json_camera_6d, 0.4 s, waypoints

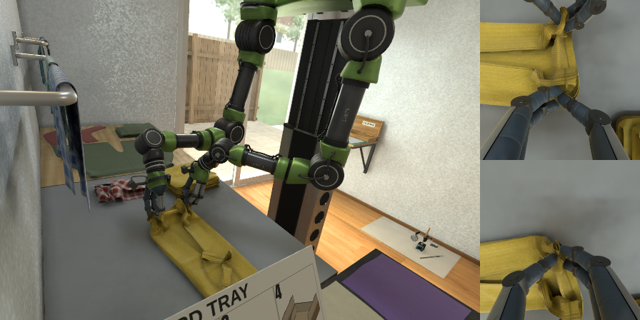R -286 175 832, -18 93 32, -67 -35 66, 1, tips 0 -11 145, 12 7 147, -12 7 147. L -192 152 922, -38 93 5, -67 -31 68, 0, tips 0 4 145, 12 -6 147, -12 -7 145. Base. Camera 1382, 12 -93 -36
{"right": {"position": [-0.286, 0.175, 0.832], "rotation": [-0.725, 0.095, -0.682, -0.666, -0.350, 0.659], "gripper": 0.001, "thumb": [0.000, -0.011, 0.145], "index": [0.012, 0.007, 0.147], "middle": [-0.012, 0.007, 0.147]}, "left": {"position": [-0.192, 0.152, 0.922], "rotation": [-0.642, -0.223, -0.734, -0.668, -0.307, 0.678], "gripper": 0.000, "thumb": [0.000, 0.004, 0.145], "index": [0.012, -0.006, 0.147], "middle": [-0.012, -0.007, 0.145]}, "base": [0.000, 0.000, 0.000]}

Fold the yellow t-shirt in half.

{"right": {"position": [-0.258, 0.145, 0.796], "rotation": [-0.711, 0.028, -0.703, -0.666, -0.349, 0.659], "gripper": 0.000, "thumb": [0.000, 0.020, 0.126], "index": [0.012, -0.019, 0.132], "middle": [-0.012, -0.018, 0.132]}, "left": {"position": [-0.164, 0.122, 0.885], "rotation": [-0.616, -0.272, -0.739, -0.667, -0.319, 0.673], "gripper": 0.001, "thumb": [0.000, -0.027, 0.123], "index": [0.012, 0.021, 0.132], "middle": [-0.012, 0.014, 0.134]}, "base": [0.000, 0.000, 0.000]}
